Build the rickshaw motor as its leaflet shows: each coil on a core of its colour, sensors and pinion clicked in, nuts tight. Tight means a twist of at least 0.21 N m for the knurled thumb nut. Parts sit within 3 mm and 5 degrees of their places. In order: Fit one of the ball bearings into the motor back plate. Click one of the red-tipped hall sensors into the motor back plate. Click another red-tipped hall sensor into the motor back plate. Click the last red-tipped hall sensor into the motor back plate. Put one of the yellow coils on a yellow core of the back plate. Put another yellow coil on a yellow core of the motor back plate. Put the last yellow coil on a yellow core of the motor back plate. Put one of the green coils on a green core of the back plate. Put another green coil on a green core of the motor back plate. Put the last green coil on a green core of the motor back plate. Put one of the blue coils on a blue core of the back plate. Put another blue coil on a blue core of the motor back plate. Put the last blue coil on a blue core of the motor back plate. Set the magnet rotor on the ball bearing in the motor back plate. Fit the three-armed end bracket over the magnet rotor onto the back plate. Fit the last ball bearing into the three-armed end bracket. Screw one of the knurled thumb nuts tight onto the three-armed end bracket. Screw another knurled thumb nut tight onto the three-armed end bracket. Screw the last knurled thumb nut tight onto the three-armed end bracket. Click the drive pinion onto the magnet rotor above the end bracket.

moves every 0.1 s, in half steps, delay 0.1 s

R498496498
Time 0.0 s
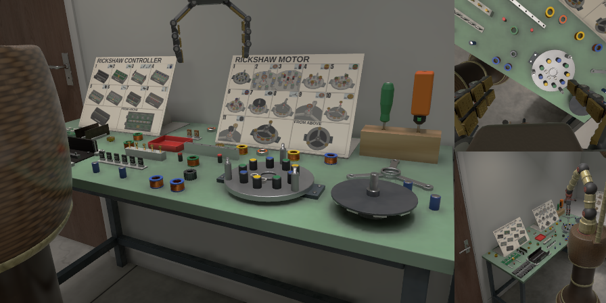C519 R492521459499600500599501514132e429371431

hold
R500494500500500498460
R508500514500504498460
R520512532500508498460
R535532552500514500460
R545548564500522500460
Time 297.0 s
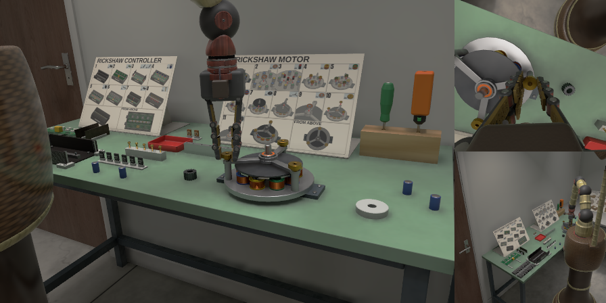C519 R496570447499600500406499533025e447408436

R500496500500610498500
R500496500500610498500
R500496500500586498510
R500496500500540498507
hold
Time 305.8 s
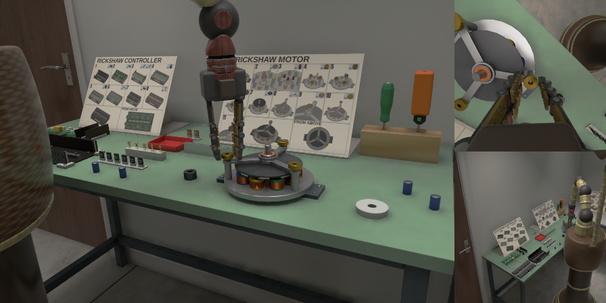C519 R497569447500600500410500457033e447408436

R498496498500390500500
R498496498500390500500
R498498498500388500500
R498498498498388500500
R498496498498390500500
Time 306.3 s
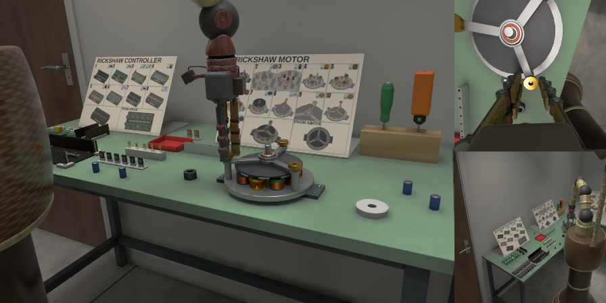C519 R497569447500600500482500402033e447408436

R498496500500390500500
R498496498500390500500
R498498498500390500500
R498498498500390500500
R498496498500390500500
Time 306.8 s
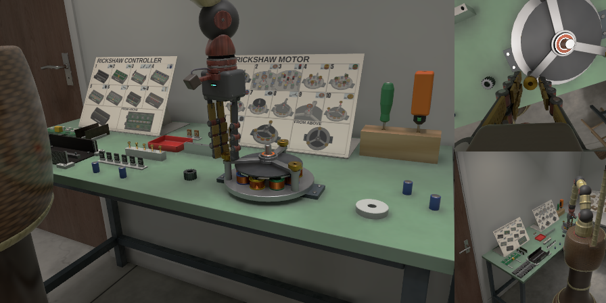C519 R497569447500600500575500434033e447408436

R498496498498390500500
R498496498498390500500
R498498500500390500500
R498496500500390500500
R498496498500390500500
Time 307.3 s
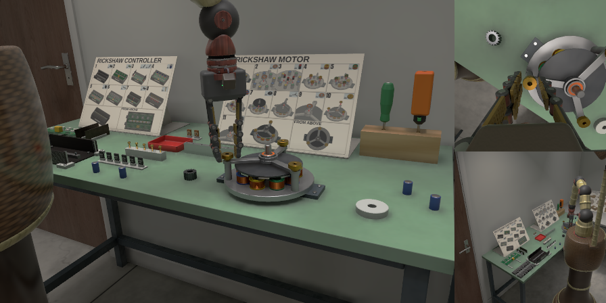C519 R497569447500600500591500541033e447408436

R498496498500390500500
R498498498500390500500
R498498498500390500500
R498496498500398500485
R498496498500438500500
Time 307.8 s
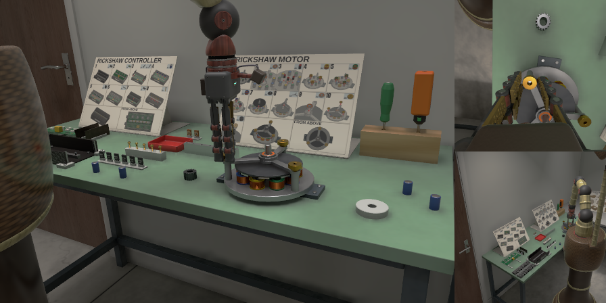C519 R497570447500600500522500598033e447408436

R498496500500490498500
R498496500500548498500
R498496498500590500500
R498496498502606500500
R498496500502610500500
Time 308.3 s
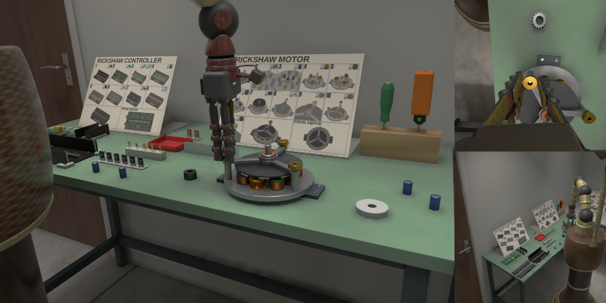C519 R497569447500600500556500583026e447407436

R498496500500610500500
R498496500500610498500
R498496500502610498500
R498496500502610498500
R500496500502610500500
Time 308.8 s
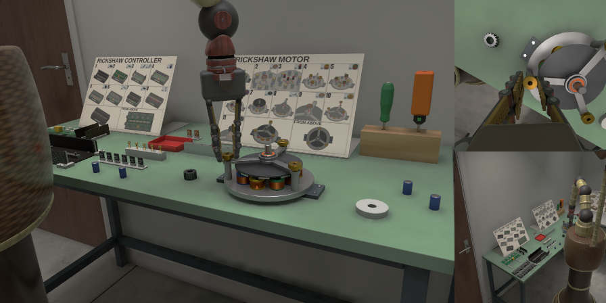C519 R497570447500600500600500494026e447407436

R500496500502610500500
R500496500502610498500
R500496500500610498500
R500496500500610498500
R500496500502610498500
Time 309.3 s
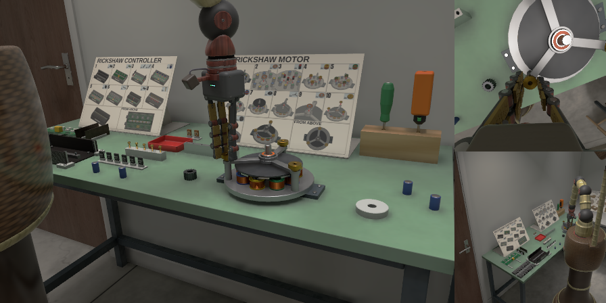C519 R496570447500600499546499411026e447408436

R500496500502610498500
R500496500502610500500
R500494500502610500500
R500494500500610498500
R500494500500610498500
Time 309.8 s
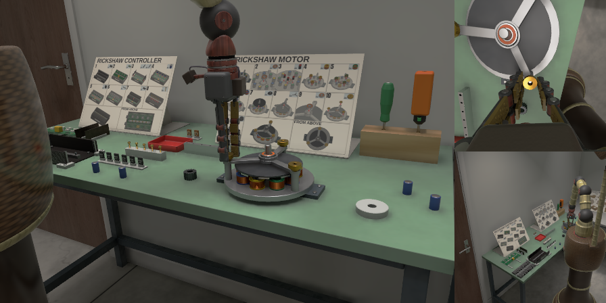C519 R496570447499600500456499410026e447408436

R500494500502610498500
R500494500502610498500
R500494500500610498500
R500494500500610498500
R500494500500610498500
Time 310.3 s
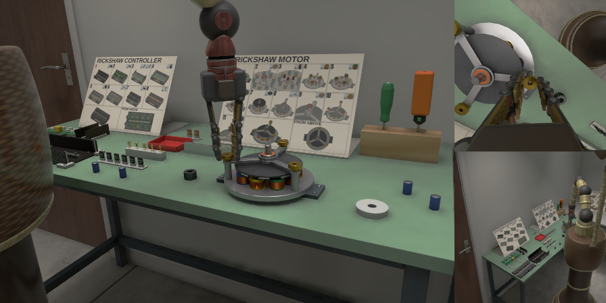C519 R496570447499600500400499502026e447408436

R500494500502610498500
R500494500502610498500
R500494500500610498500
R500494500500602500510
R500494500500564500507
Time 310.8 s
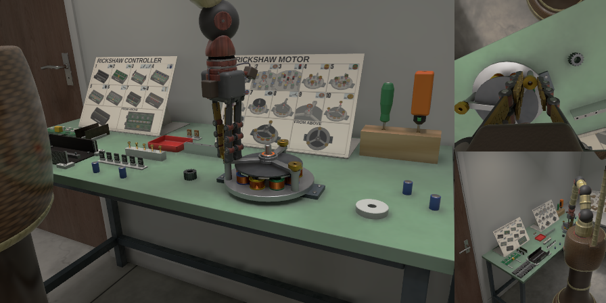C519 R497570447500600500449500586026e447408436

hold
hold
hold
hold
hold
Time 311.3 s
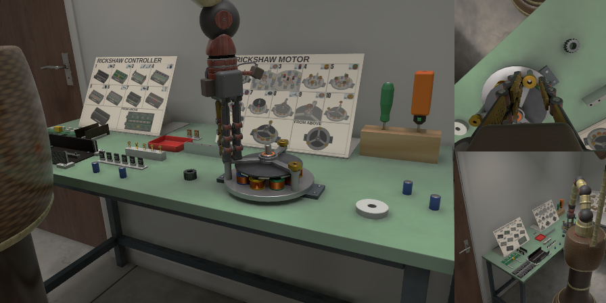C519 R497569447500600500457500590033e447408436

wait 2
R496496497500454500500
R496496497500408500500
R498496498500390500500
R498498498500390500500
R498498498500390500500
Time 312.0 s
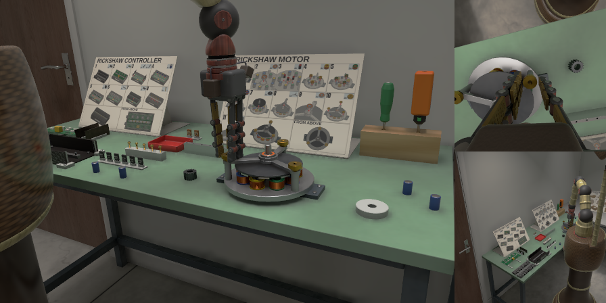C519 R497569447500600500411500546033e447408436

R498496498500390500500
R498496498500390500500
R498496498500390500500
R498498498500388500500
R498496498500388500500
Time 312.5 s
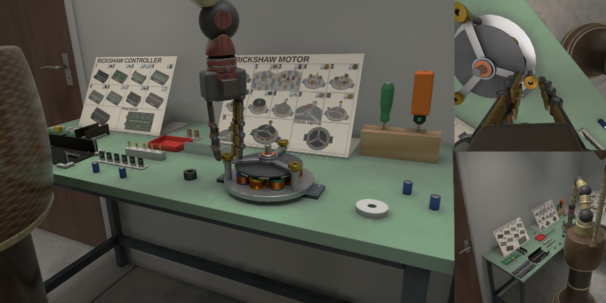C519 R497569447500600500415500447033e447408436

R498496498500390500500
R498496498500390500500
R498498498498390500500
R498498500498390500500
R498496500500390500500
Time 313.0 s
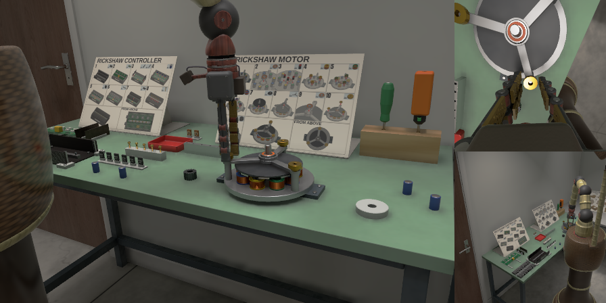C519 R497569447500600500492500400033e447408436

R498496498500390500500
R498496498500390500500
R498498498500390500500
R498498498500390500500
R498496498498390500500
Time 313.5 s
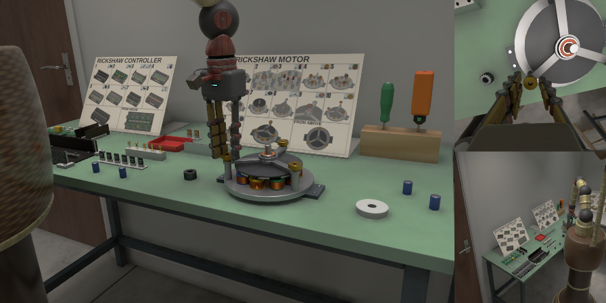C519 R497569447500600500582500443033e447408436

R498496498498390500500
R498496500500390500500
R498496500500388500500
R498496498500388500500
R498498498500390500500
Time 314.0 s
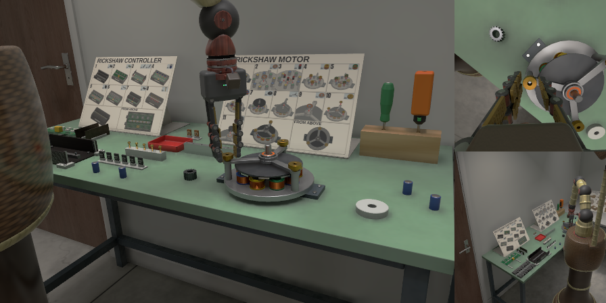C519 R497569447500600500591500542033e447407436

R498498498500390500500
R498496498500390500500
R498496498500398500485
R498496498500440500500
R498496498500490498500
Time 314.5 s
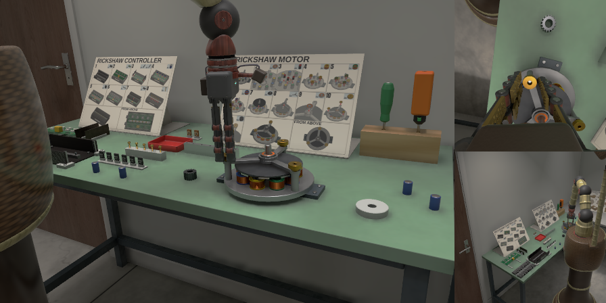C519 R497569447500600500507500600033e447408436

R498496500500546498500
R496498499500590500500
R498498500502608500500
R498496500502610500500
R498496500500610500500
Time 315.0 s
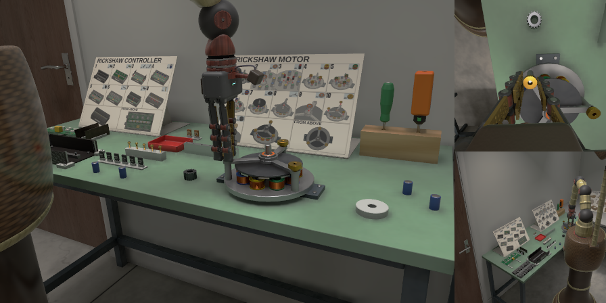C519 R497569447500600500564500577026e447407436

R498496500500610500500
R498496500502610498500
R500496500502610498500
R500496500502610500500
R500496500502610500500
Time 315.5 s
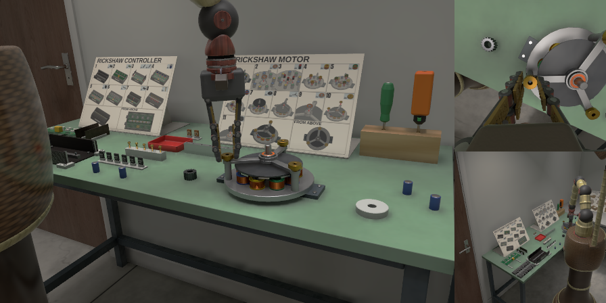C519 R496569447500600500599500484026e447408436

R500496500502610498500
R500496500500610498500
R500496500500610500500
R500496500502610500500
R500496500502610498500
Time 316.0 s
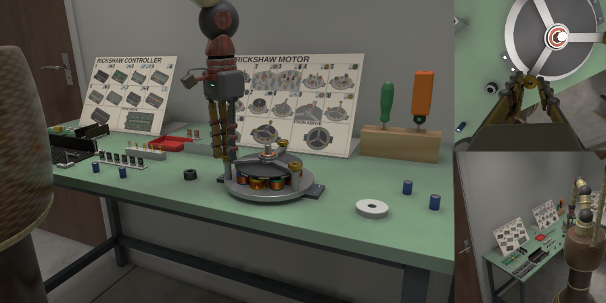C519 R496569447499600499546500411026e447408436

R500496500502610498500
R500496500502610498500
R500496500502610498500
R500496500502610498500
R500496500502610498500
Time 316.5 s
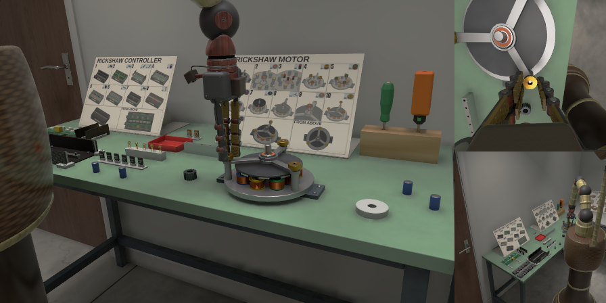C519 R496570447499600500439499421026e447408436

R500496500500612498500
R500496500500614498500
R500496500500612498500
R500496500502610498500
R500496500502612500500
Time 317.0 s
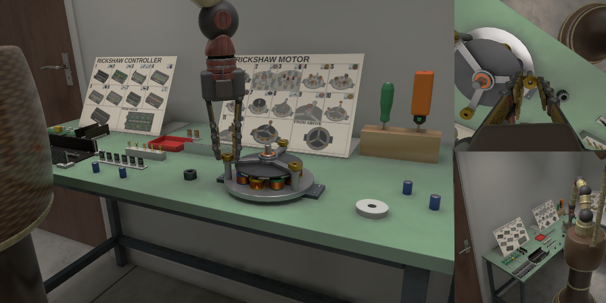C519 R496570447500600500400500501027e447408436

R500496500502612498500
R500496500500612498500
R500496500500604500510
R500496500500564500506
hold
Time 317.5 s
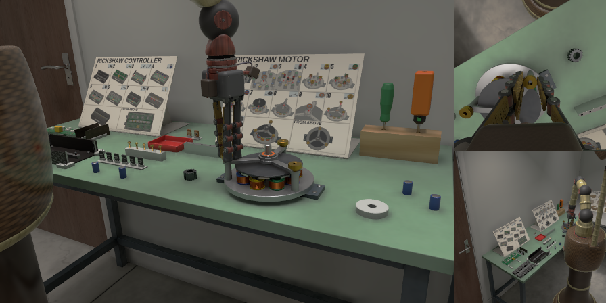C519 R496569447499600499453500588026e447408436

hold
hold
hold
hold
hold
hold
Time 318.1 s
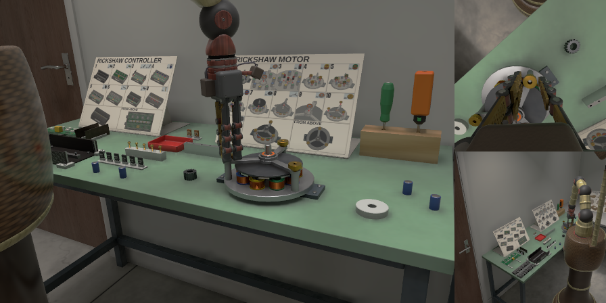C519 R497569447500600500457500590033e447408436

R498498498500458500500
R498498498500416500500
R498496498500400500500
R498496498500400500500
R498496498500400500500
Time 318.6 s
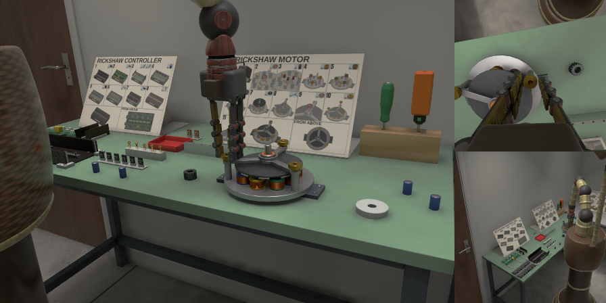C519 R497569447500600500414500551033e447408436

R496498497500400500500
R498496498500400500500
R498496498500400500500
R498496500500398500500
R498498500500398500500
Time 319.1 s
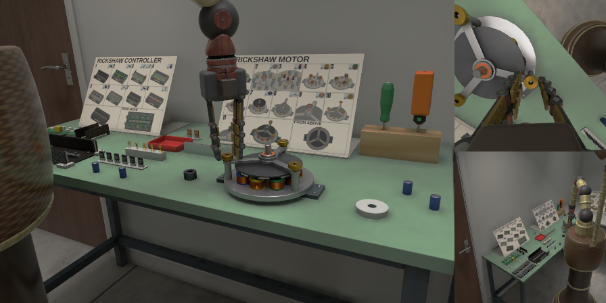C519 R497569447500600500408500460033e447407436

R498498498500400500500
R498496498498400500500
R498496498498400500500
R498496498500400500500
R498498498500400500500
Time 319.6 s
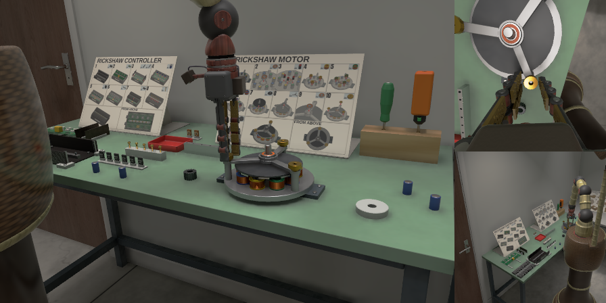C519 R497569447500600500479500402033e447407436

R498498498500398500500
R498496498500398500500
R498496498498400500500
R498496498498400500500
R498498500500408500481
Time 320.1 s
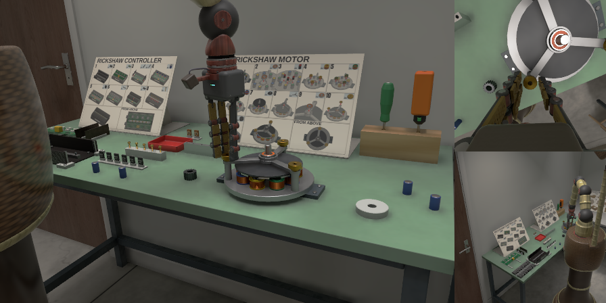C519 R497569447500600500568500426033e447407436

R498496500500444500500
R498496498500492500500
R498496498500542500500
R498496498500578500500
R498494500500596500500
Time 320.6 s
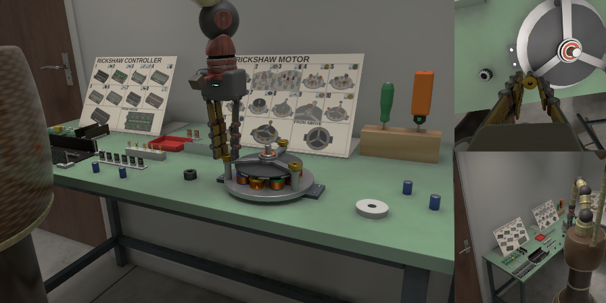C519 R497569447500600500576500435027e447407436

R498494500502600498500
R500492500502600498500
R498492500502598500500
R498492500500598500500
R500494500500592500500
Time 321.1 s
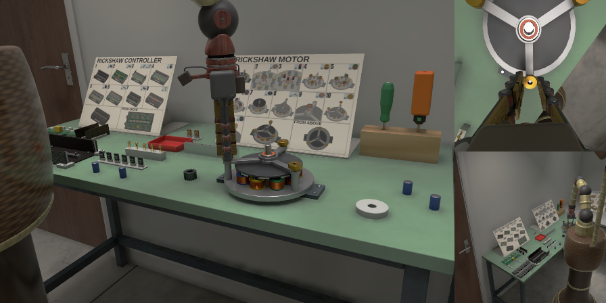C519 R496569447500600500496500400026e447407436

R500494500502560500500
hold
hold
hold
R500496500500502500510
R500496500500502500507
